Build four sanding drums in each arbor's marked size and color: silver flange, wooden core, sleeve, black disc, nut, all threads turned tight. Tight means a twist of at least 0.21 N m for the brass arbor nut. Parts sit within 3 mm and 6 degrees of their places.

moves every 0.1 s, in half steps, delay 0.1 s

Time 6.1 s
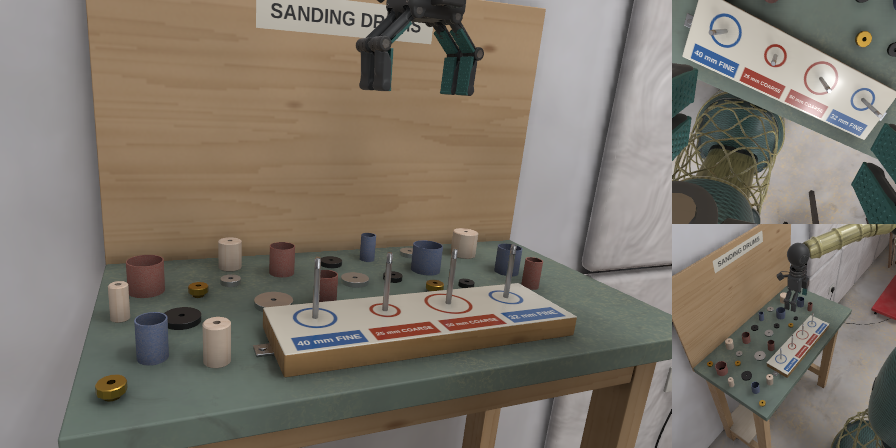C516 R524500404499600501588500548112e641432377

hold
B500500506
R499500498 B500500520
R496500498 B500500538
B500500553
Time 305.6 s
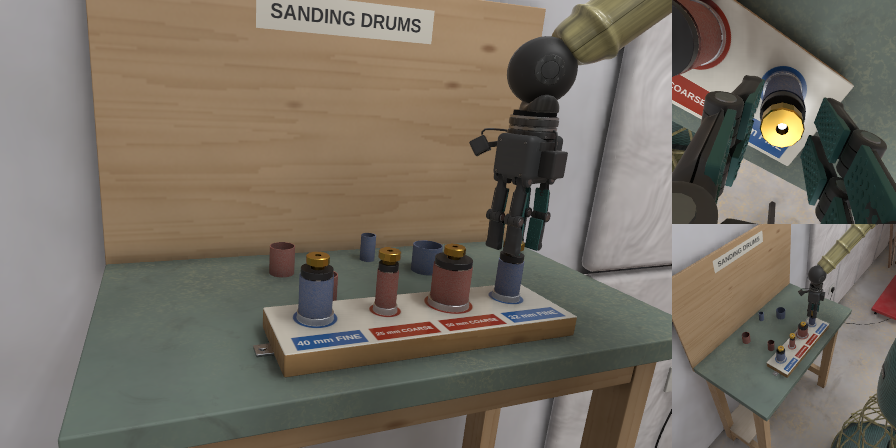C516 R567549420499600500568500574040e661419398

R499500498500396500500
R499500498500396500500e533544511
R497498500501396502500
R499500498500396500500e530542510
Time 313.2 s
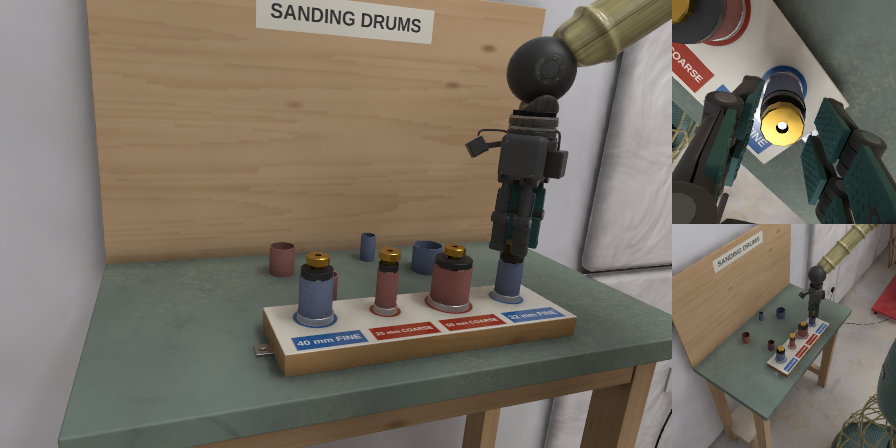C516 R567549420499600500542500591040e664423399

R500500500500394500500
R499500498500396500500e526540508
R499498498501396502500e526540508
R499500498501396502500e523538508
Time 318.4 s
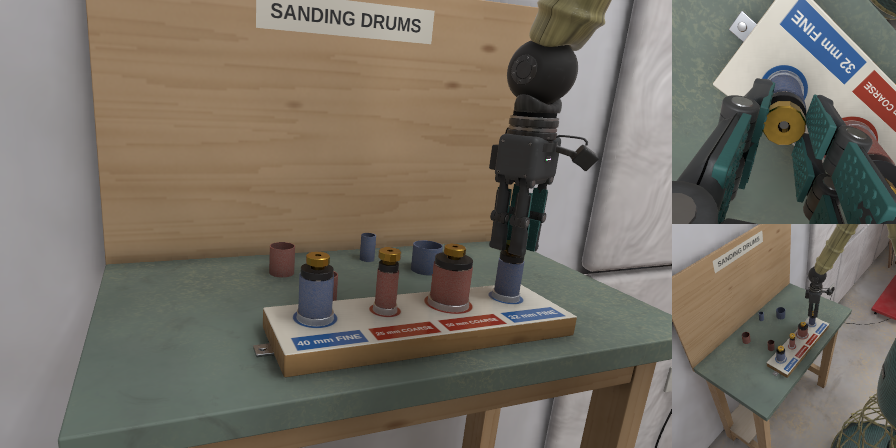C516 R567549420500600501427500432026e595383377

hold
R500498500
hold
hold
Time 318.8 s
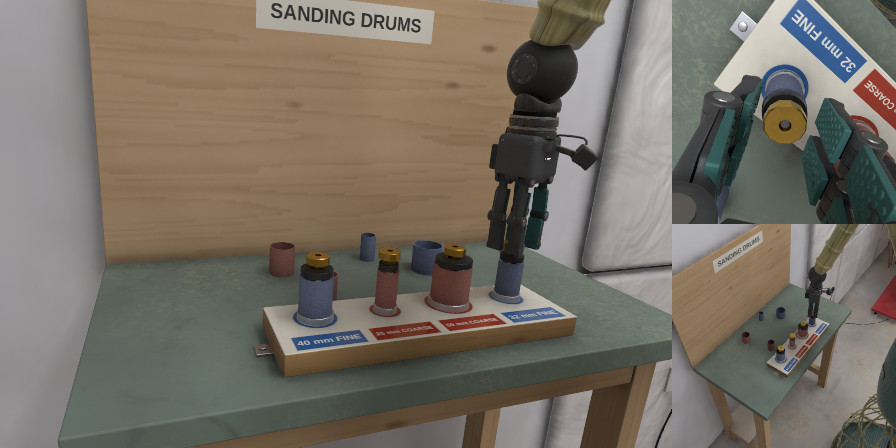C516 R567548420499600501426500432041e595382376

hold
hold
hold
R499502498
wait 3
R502486499e493492483
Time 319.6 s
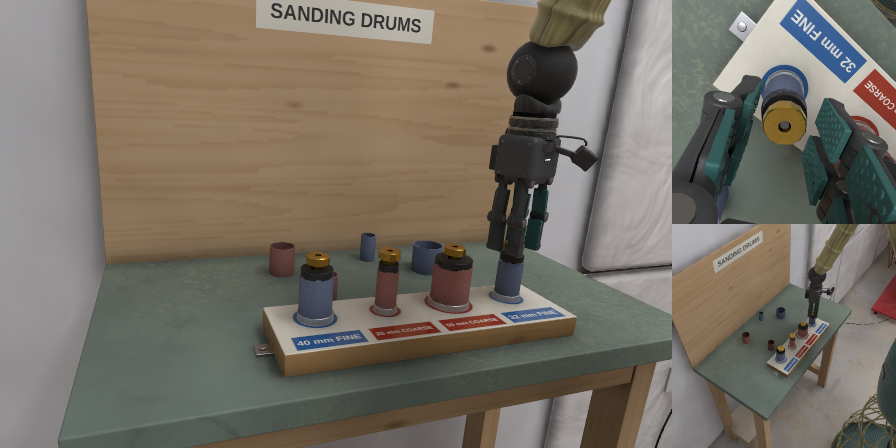C516 R567549420500600500426500432041e595383377

R500470500500500500540e490482465
R499444498500500500540e493468446
R497422502500500500540e491458427
R495416516500500500540e477462425
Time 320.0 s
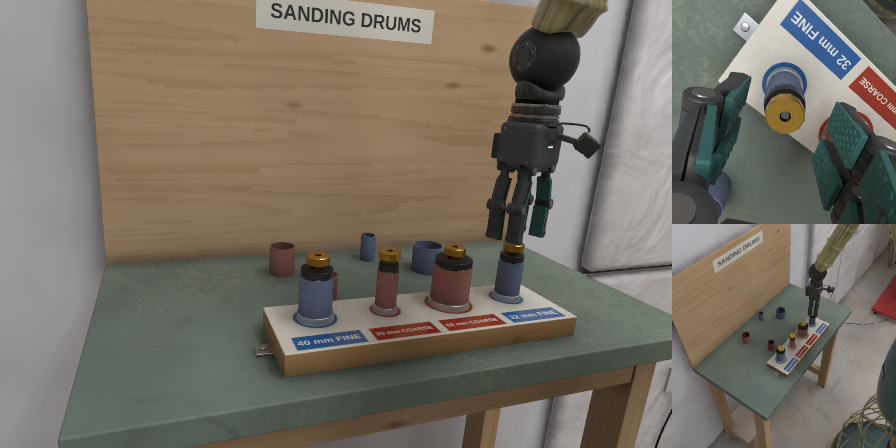C516 R567540420499600500426500432082e593376365

R490420530500500500524e462472431
R486434535e452482448
R488448534e450492465
R492466526e459498478
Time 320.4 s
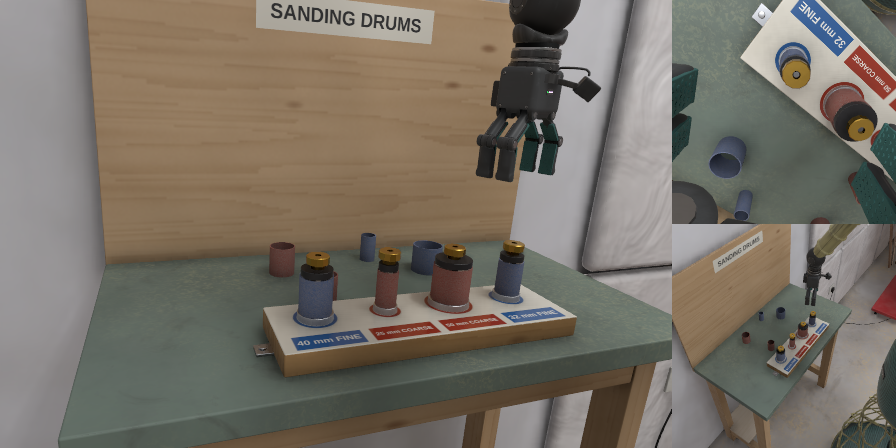C516 R565524426499600501426500432112e584372353

R495480516e473502487
R496492508
hold
hold
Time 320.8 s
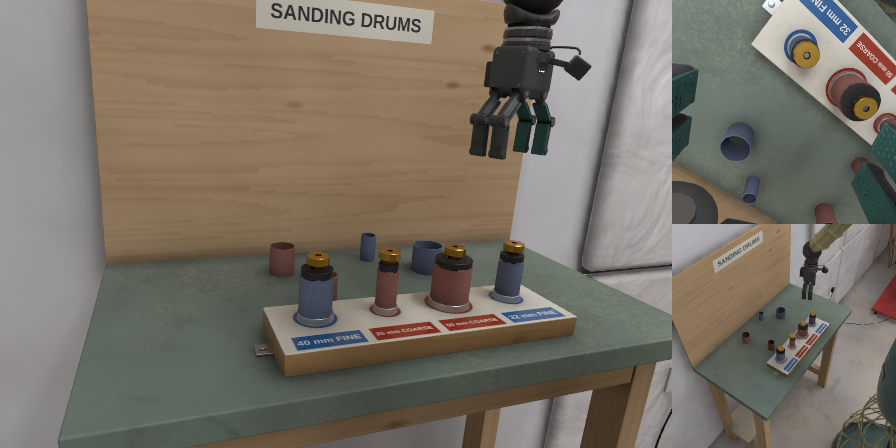C516 R564520429499600500426500432112e581372352

hold
hold
hold
hold
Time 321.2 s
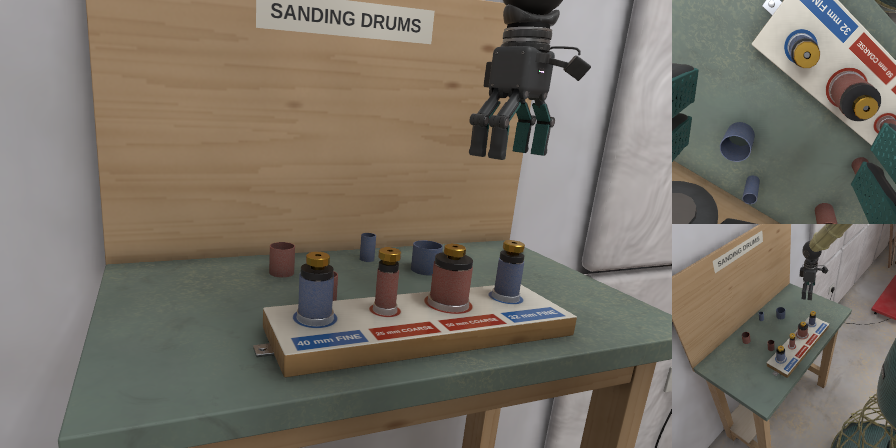C516 R564520429499600500426500432112e581372352

hold
hold
hold
hold
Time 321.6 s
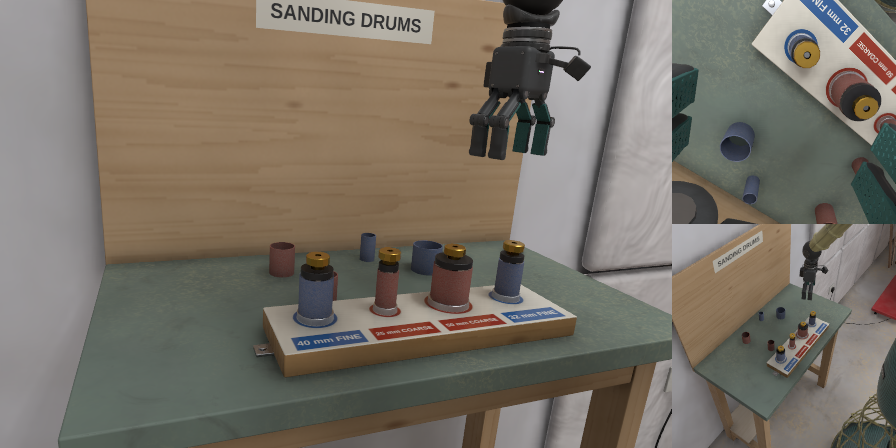C516 R564520429499600500426500432112e581372352

done
